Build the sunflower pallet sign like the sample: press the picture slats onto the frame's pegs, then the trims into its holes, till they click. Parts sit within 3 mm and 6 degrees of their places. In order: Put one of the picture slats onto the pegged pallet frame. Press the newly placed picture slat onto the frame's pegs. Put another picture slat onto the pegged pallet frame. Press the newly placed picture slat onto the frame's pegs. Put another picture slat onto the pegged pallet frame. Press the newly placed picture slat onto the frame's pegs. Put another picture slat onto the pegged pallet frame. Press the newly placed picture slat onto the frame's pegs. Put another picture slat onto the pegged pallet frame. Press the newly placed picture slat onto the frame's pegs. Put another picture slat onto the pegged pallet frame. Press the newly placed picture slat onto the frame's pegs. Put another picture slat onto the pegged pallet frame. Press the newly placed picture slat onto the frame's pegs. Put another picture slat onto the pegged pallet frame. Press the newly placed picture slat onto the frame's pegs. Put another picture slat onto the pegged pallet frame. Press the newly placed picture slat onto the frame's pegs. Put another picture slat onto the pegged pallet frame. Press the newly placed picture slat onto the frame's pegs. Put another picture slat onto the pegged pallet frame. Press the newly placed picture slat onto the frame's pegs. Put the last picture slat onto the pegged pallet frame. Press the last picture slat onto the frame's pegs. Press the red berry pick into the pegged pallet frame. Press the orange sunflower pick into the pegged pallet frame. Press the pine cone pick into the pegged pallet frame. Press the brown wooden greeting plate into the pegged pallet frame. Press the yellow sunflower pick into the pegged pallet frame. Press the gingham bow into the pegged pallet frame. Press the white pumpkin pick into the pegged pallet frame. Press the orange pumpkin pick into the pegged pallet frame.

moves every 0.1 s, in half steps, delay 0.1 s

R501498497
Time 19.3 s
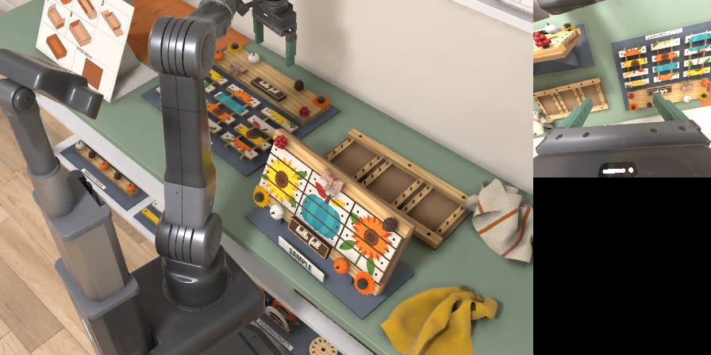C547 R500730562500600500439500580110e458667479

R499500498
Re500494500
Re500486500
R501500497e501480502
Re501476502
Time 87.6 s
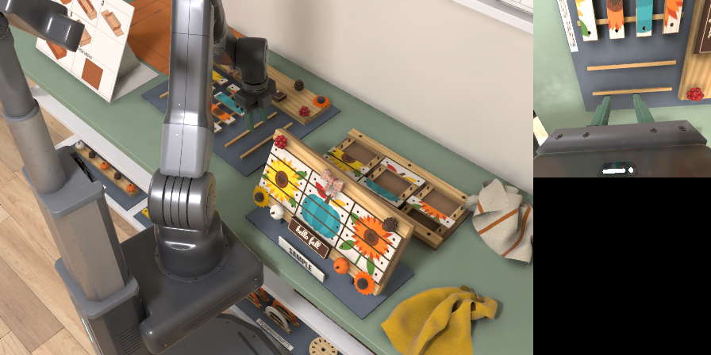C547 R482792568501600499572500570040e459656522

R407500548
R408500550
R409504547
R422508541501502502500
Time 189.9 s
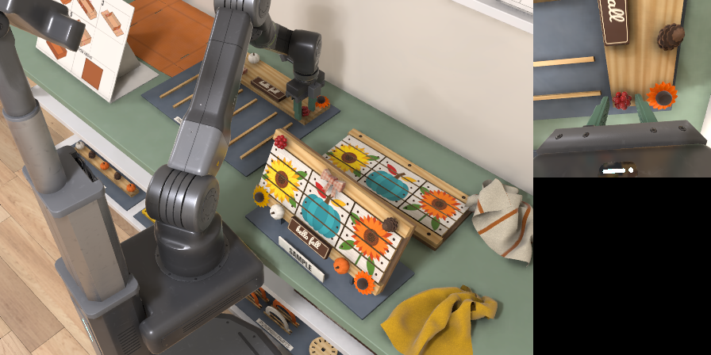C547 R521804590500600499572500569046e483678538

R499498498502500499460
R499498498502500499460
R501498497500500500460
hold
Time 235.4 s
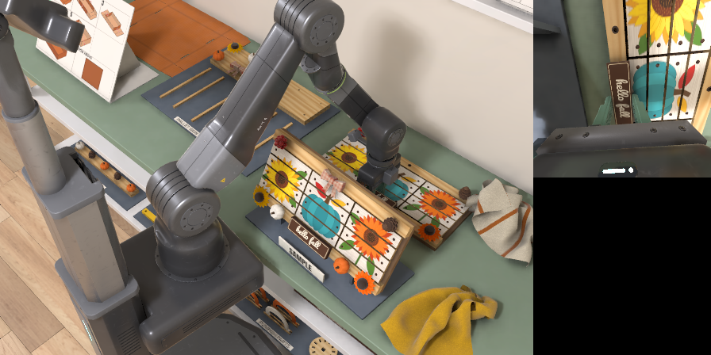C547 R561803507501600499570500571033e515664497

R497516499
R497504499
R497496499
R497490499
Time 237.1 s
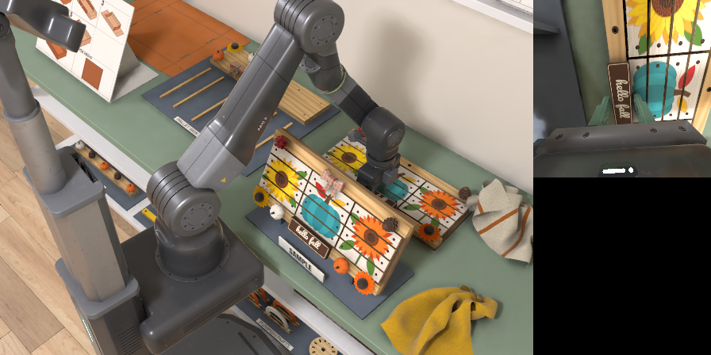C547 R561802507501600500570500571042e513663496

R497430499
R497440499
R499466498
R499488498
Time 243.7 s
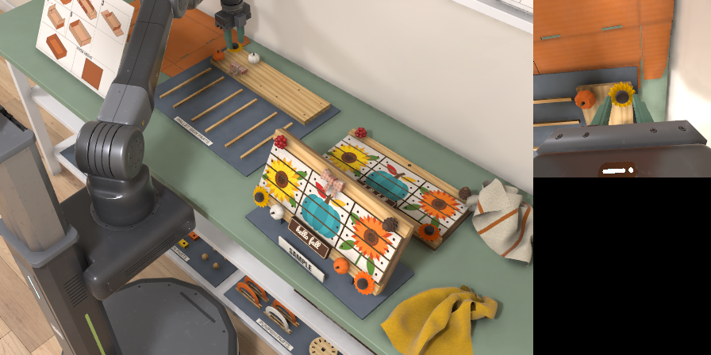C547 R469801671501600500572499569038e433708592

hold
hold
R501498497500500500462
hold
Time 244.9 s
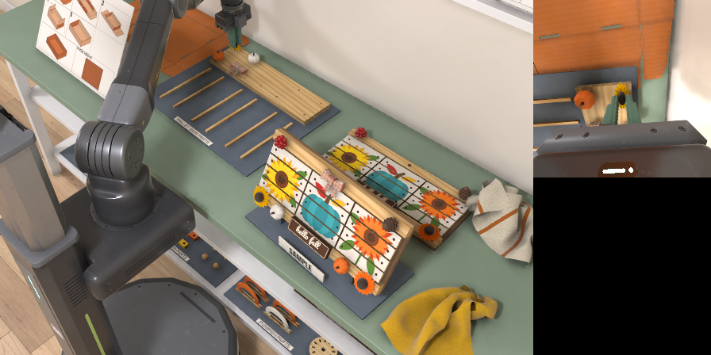C547 R469797671501600500572499569011e433707591

R498450496
R499448498
R499454498
R501470497
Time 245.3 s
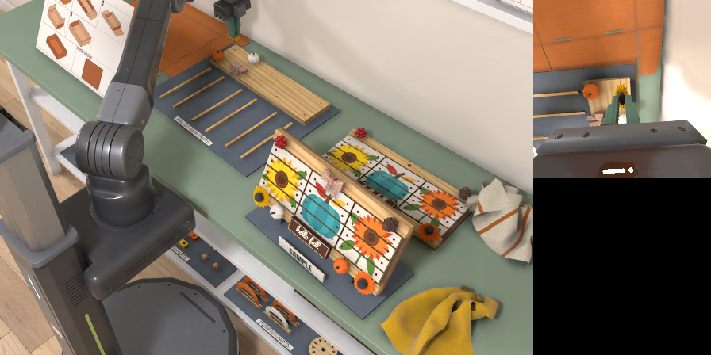C547 R469788671501600500572499569011e432702590

hold
hold
hold
R507484481
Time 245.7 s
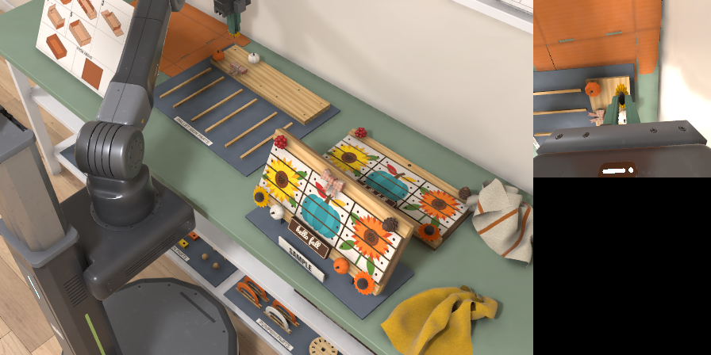C547 R469787671501600500572499569011e432701589

R514470463
R526466437
R536476417
R543486403
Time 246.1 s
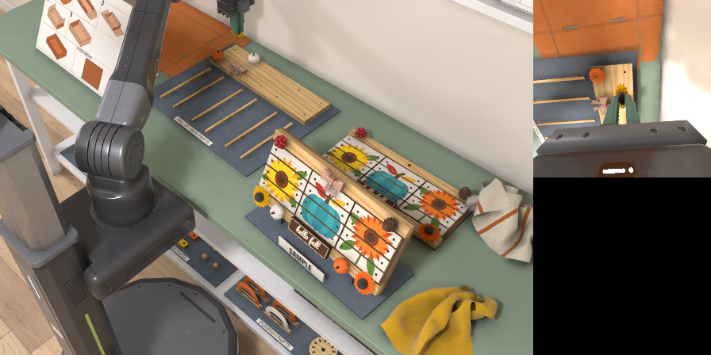C547 R474782659501600500572499569011e435688582

R545494398
R545496398500498500500
R545496398
R546498395
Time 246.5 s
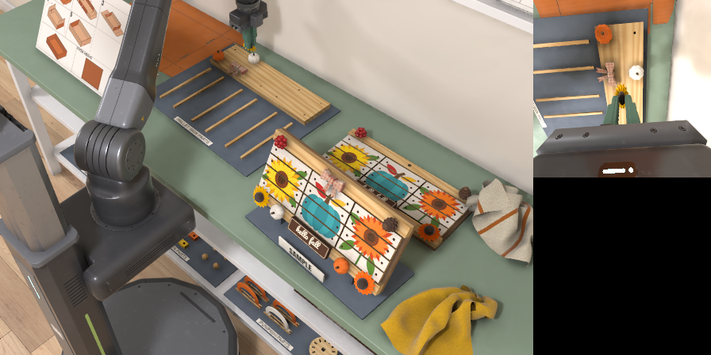C547 R485781637501600500572499570011e440674570

R546498395
R547498397
R545498398
R544498396498498501500
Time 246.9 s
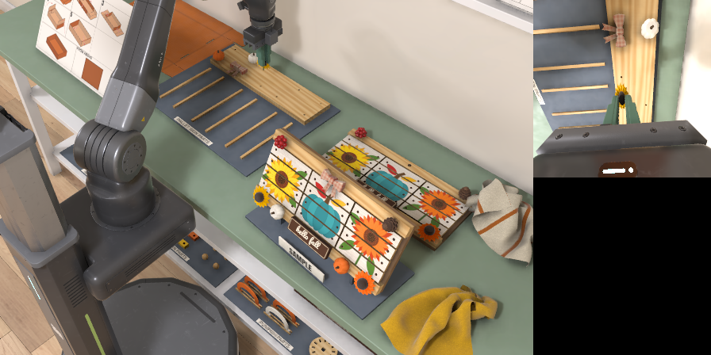C547 R495781615501600500572499570011e446666559

R544498396
R545500398
R545498398
R545498398
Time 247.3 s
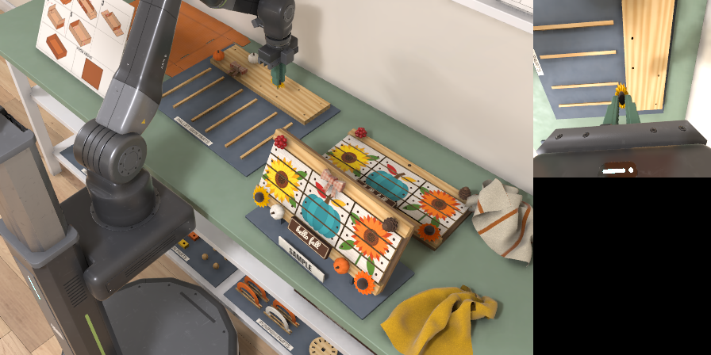C547 R505781593500600500571500570011e451660549

R545498398
R545498398
R545498398
R545500398499498498500
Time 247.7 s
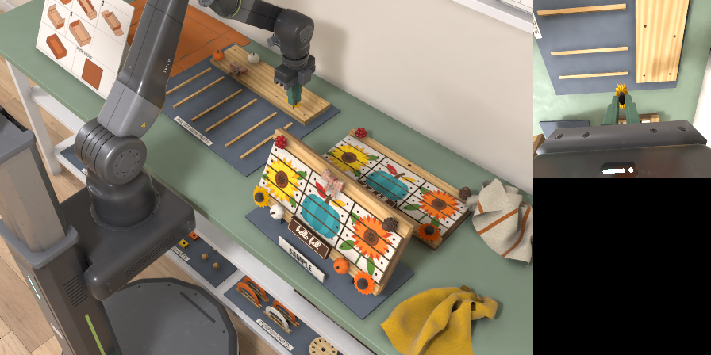C547 R515781570500600500571500570011e458657538

R545500398
R543502398
R543508403
R535514418
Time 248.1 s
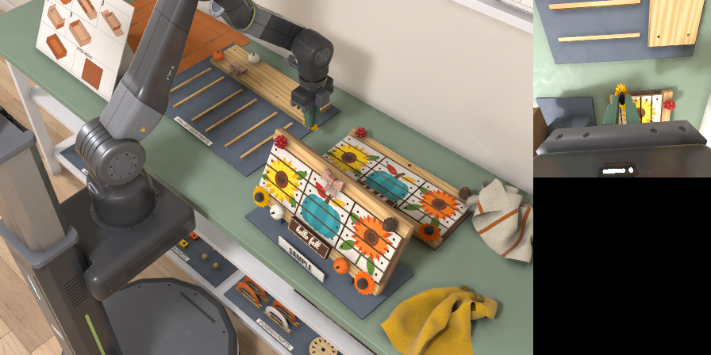C547 R526782549501600500570499571011e464657528

R526518437
R517522455
R512526468
R508534479
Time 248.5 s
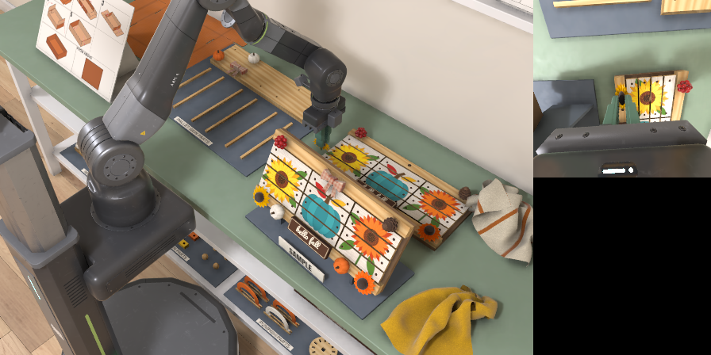C547 R531787538501600500570499571011e470659525

R504536489
R500528496
R497518499
R497510499
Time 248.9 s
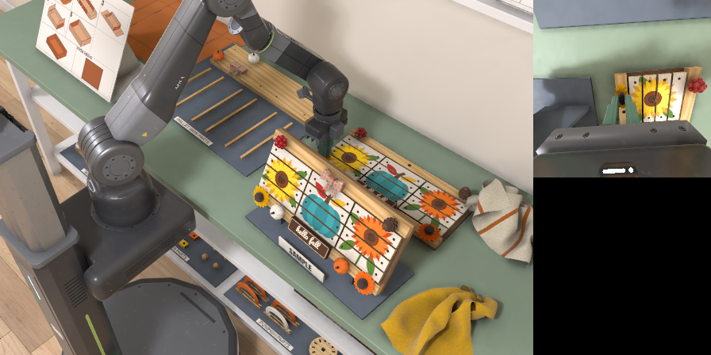C547 R531794537501600500570499571011e474662526

R497506499
hold
R498500501
hold
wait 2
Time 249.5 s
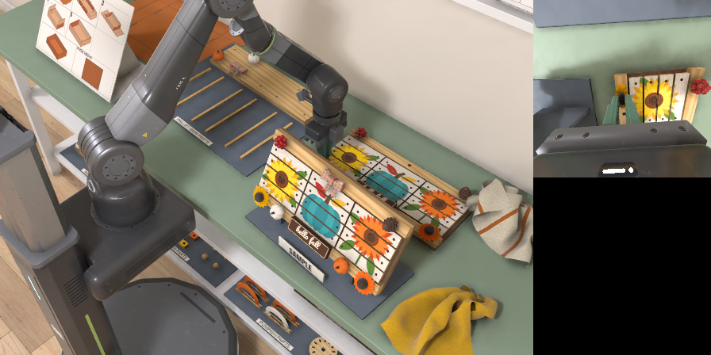C547 R531795537501600500570499571011e474663526

hold
hold
R496498502
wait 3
R497508499
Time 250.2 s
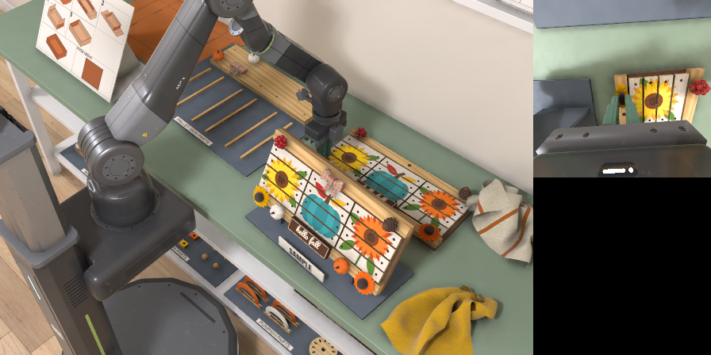C547 R531795537501600500570499571011e474663526

R497516499
R498518501
R498514501
hold
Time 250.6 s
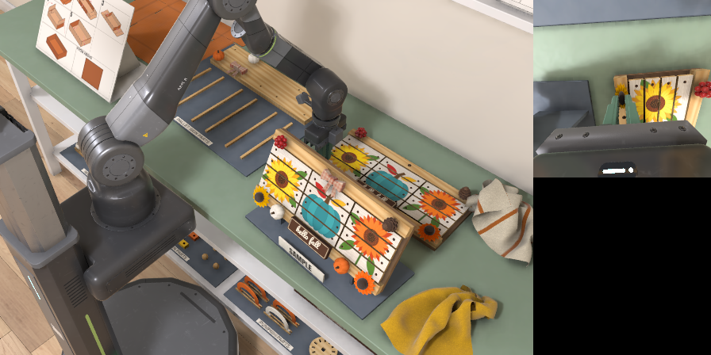C547 R531798537501600500570499571011e476665527

R496502500
hold
hold
R498504501
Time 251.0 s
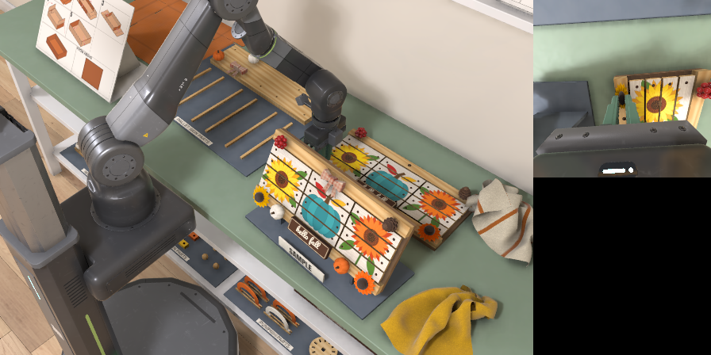C547 R531799537501600500570499571011e476665527

R498510501
R498514501
R497514499
R497520499
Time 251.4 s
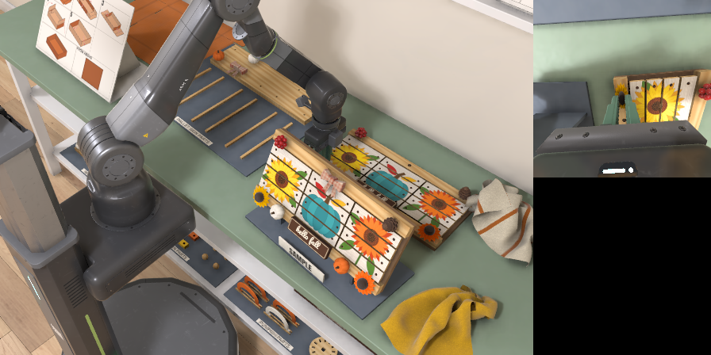C547 R531800537501600500570499571011e477666528

R497522499
R496514502
R496506502
R496500502
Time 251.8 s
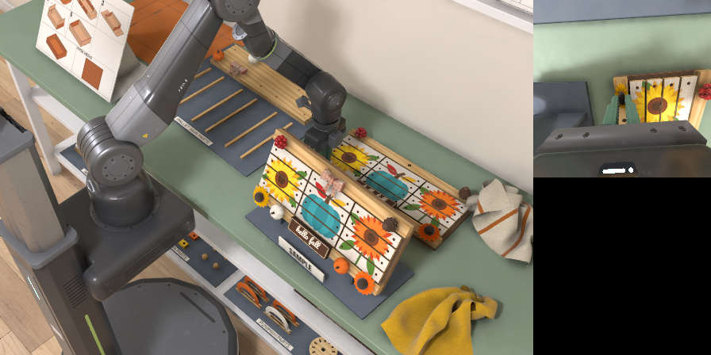C547 R531800537501600500570499571011e477666528

R497494499
R497492499
hold
hold
hold
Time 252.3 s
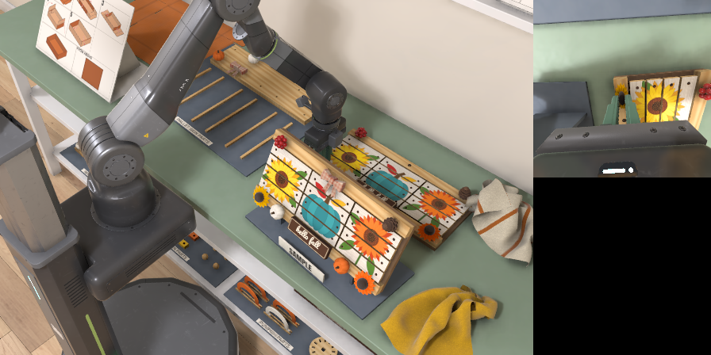C547 R531800537501600500570499571011e477666527

R496498502
R496500502500500500523
hold
R497500499
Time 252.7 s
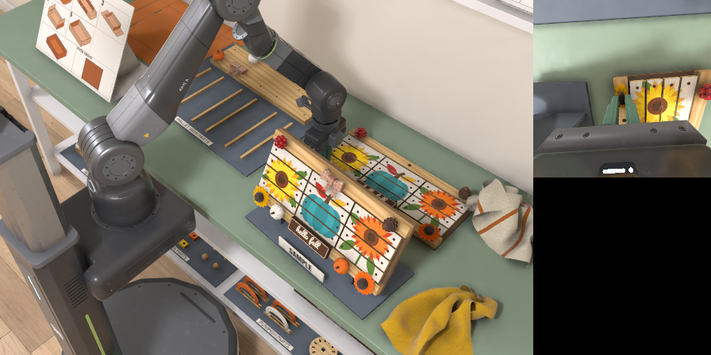C547 R531800537501600500570499571011e477666528

hold
hold
hold
R498494501
R496476502
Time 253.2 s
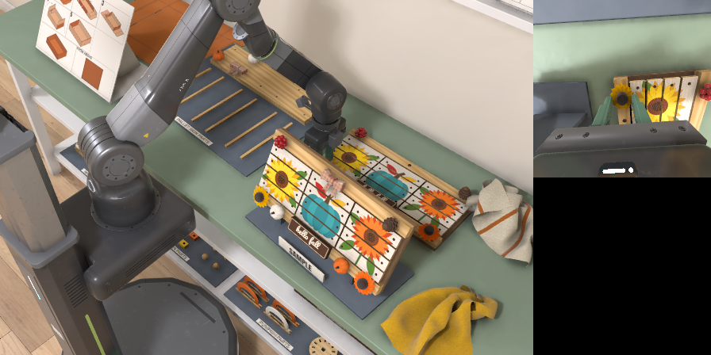C547 R531800537501600500570500571034e477666528

R495456504
R489452514
R482460528500500500496
R469470552
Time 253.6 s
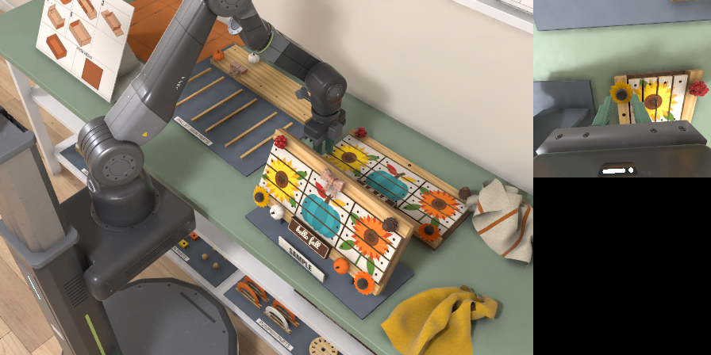C547 R530792539501600500570499571034e471661527

R458478572
R450488587
R449494594
R445498596
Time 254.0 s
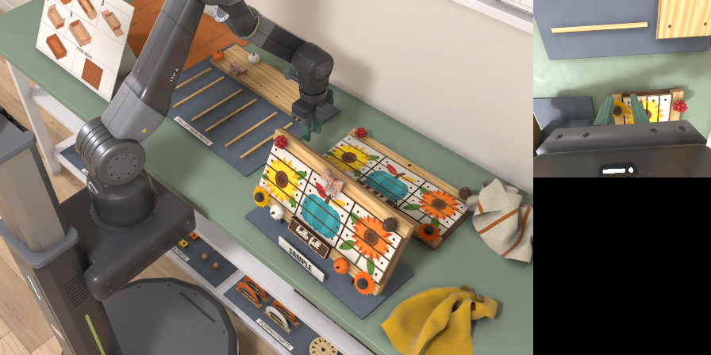C547 R521788555501600499570500571030e463659535

R445498596501502502500
R446498598
R448498597
R447500595
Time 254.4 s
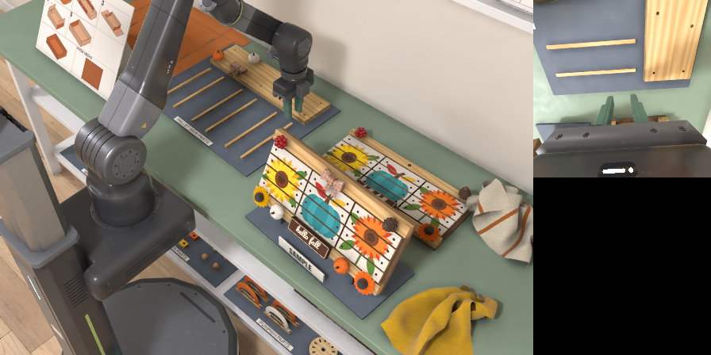C547 R509788577501600499571500570030e456661545

R447500595
R445498596502502499500
R445498596
R447498595
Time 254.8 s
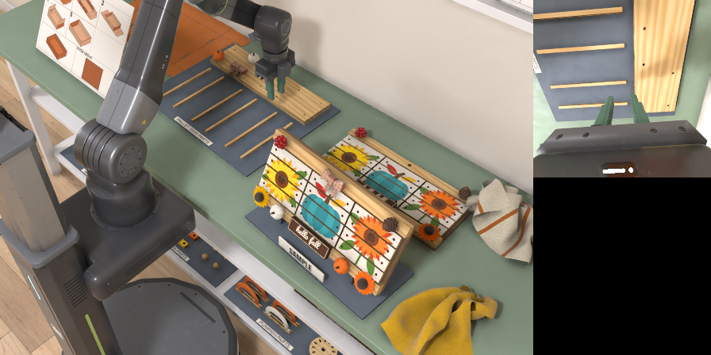C547 R497788598501600499572500570030e448664555

R449498594
R447498595
R447500595
R447504595
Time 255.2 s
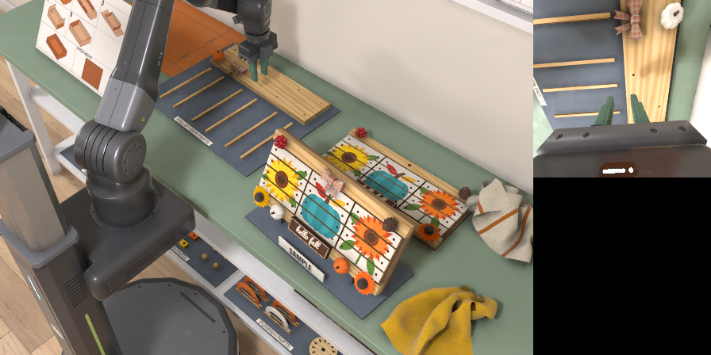C547 R486788619501600499572500570030e441670565

R450508592
R457512577501502502500
R466518560
R477524541
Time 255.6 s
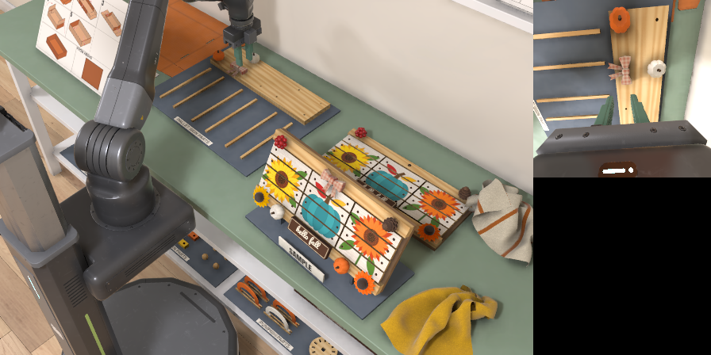C547 R475791638501600499572500569030e436678575

R485528529502500499500
R492522515
R495518504
R499510498
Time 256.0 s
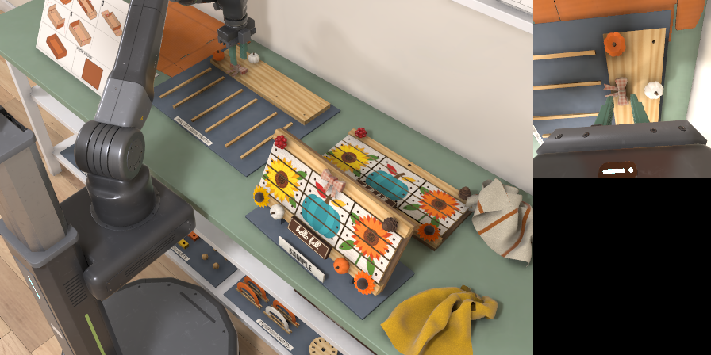C547 R472796643501600499572500569030e435683579

R501504497
R501500497
hold
hold
hold
